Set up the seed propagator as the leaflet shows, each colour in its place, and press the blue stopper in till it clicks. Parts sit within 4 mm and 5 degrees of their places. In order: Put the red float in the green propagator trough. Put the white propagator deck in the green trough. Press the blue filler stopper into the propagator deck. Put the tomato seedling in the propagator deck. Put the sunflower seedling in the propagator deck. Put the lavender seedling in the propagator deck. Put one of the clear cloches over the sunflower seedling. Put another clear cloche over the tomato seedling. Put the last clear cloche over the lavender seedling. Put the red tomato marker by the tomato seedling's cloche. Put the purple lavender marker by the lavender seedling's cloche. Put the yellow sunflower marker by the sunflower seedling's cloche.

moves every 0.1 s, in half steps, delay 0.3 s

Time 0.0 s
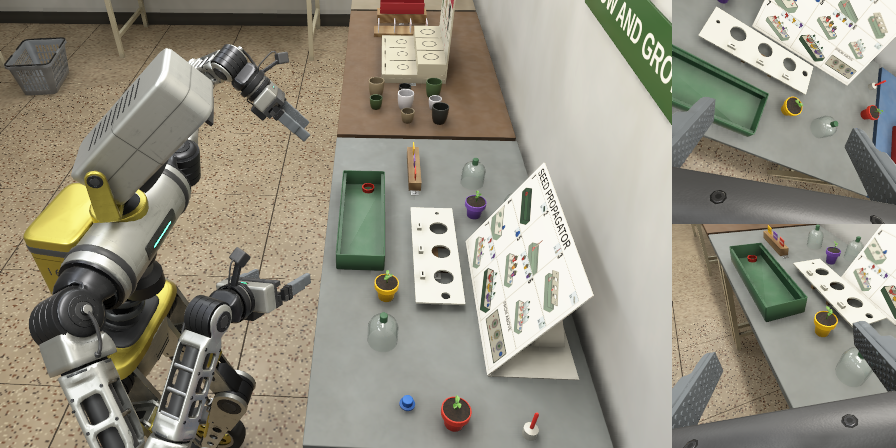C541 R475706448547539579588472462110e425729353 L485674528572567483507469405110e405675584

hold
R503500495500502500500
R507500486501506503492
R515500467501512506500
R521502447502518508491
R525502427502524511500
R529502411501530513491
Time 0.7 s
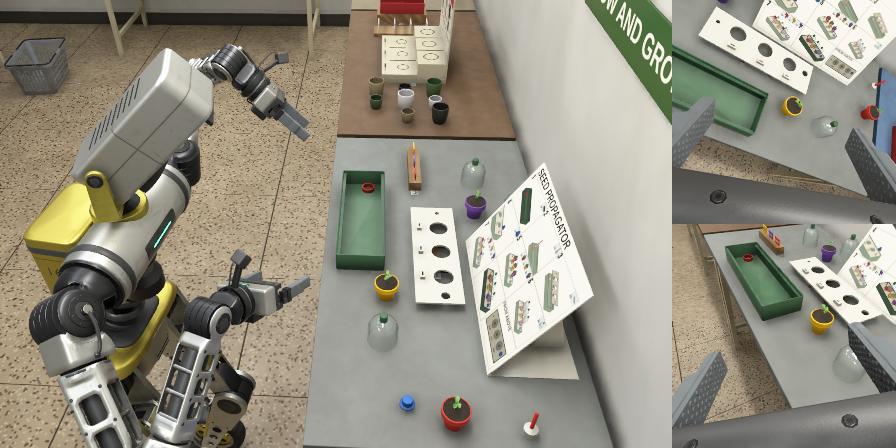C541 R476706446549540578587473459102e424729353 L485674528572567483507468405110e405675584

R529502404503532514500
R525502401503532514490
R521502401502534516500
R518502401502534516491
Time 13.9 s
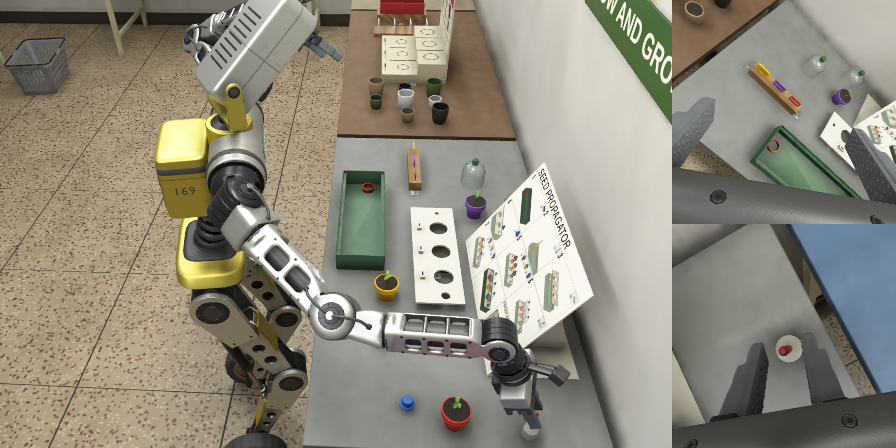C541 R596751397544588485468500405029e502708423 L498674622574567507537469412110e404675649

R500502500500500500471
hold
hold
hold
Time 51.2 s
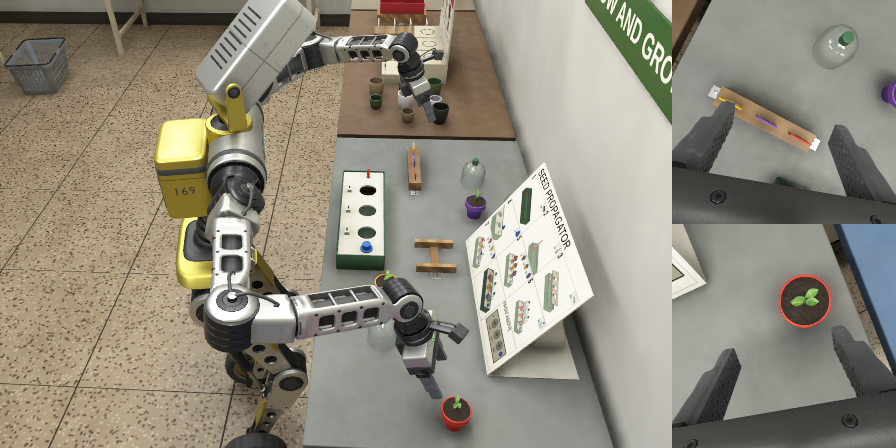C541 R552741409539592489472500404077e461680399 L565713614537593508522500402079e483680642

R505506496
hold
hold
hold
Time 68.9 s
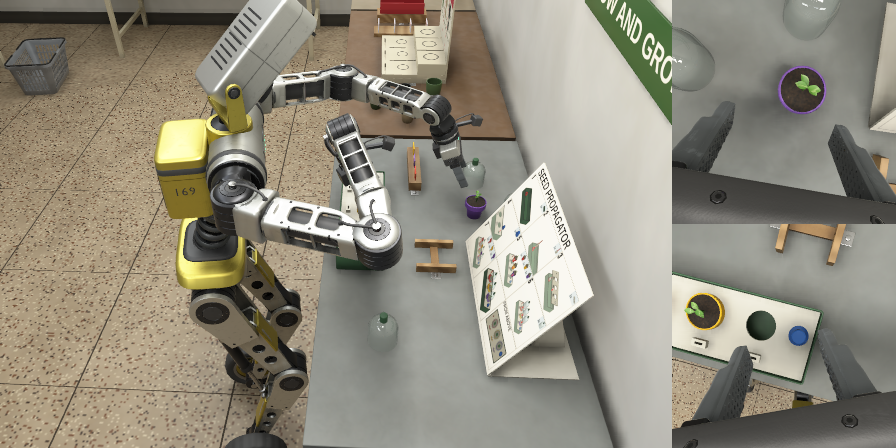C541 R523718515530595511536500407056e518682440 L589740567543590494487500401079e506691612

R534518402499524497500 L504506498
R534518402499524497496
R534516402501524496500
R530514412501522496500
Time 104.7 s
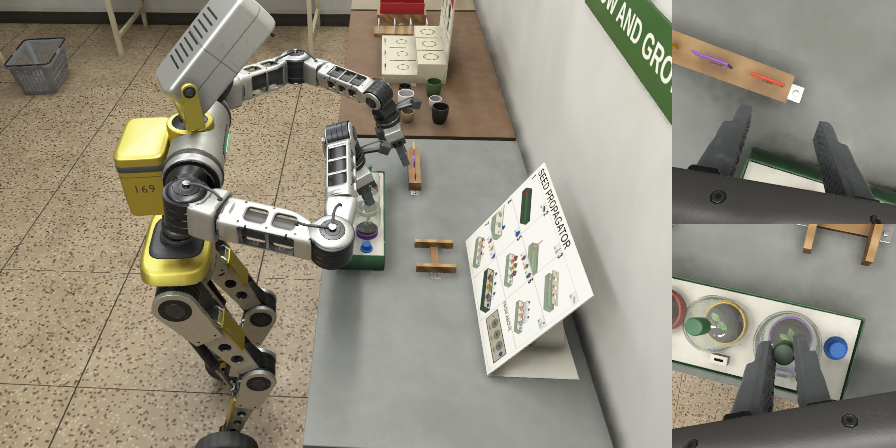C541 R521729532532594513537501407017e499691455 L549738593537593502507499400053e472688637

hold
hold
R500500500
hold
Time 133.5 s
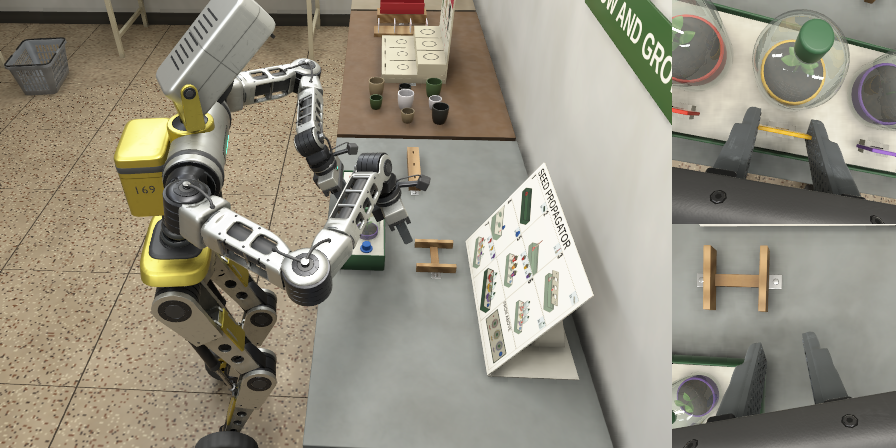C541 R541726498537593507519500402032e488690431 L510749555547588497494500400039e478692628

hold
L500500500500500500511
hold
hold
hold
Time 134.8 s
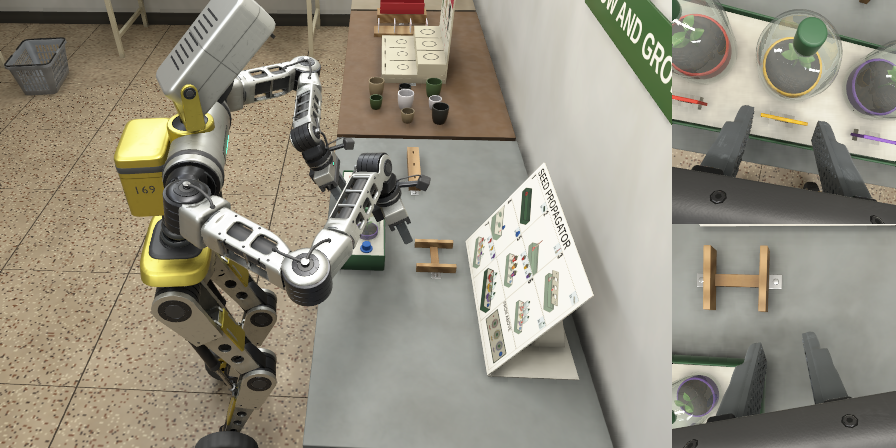C541 R541726498537593507519500402032e488690431 L506742556547588497494500400050e478688630

L492412540501500503517
L508422556
L523440563500498500511
L532464560
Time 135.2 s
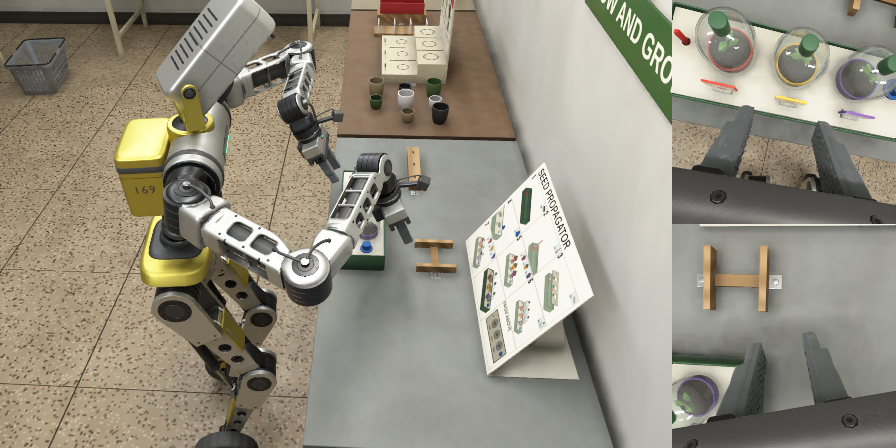C541 R541726498537593507519500402032e488690431 L500724560547588497494500400050e475679633

L531482547
L525492531
L515496517
hold
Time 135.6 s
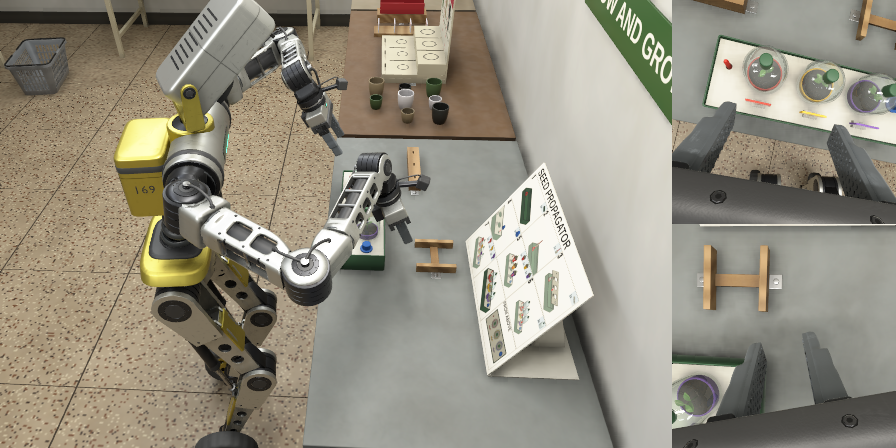C541 R541726498537593507519500402032e488690431 L504711572547588497495500400077e464675643

L500500500500500500503
hold
hold
hold
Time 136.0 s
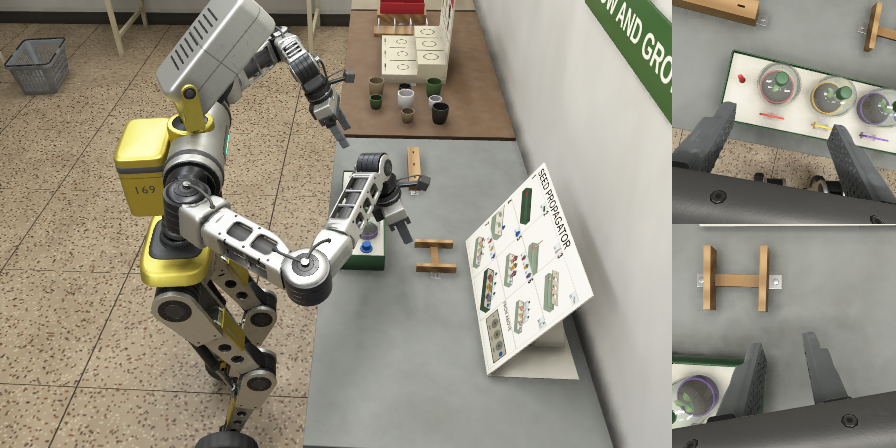C541 R541726498537593507519500402032e488690431 L508710577547588497495500400077e461675646

hold
hold
hold
hold
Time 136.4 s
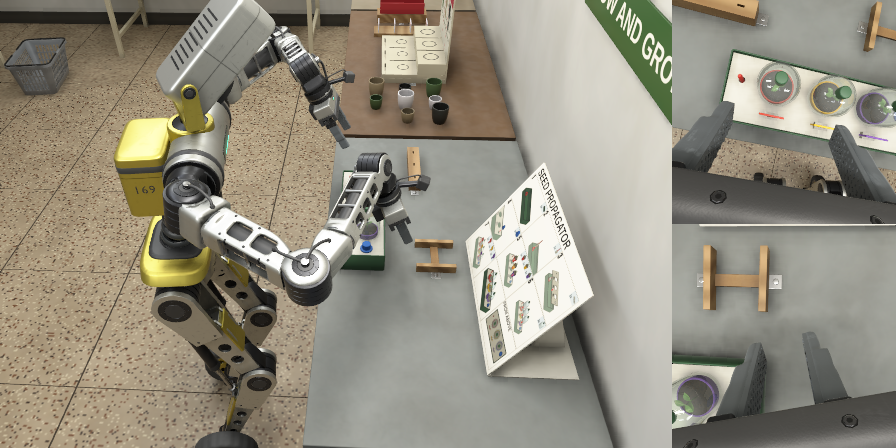C541 R541726498537593507519500402032e488690431 L508710577547588497495500400080e461675646

hold
hold
hold
hold
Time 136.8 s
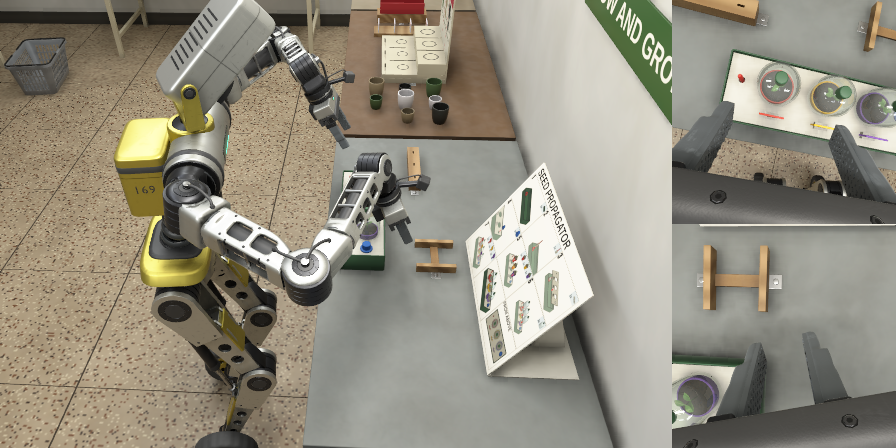C541 R541726498537593507519500402032e488690431 L508710577547588497495500400080e461675646

done
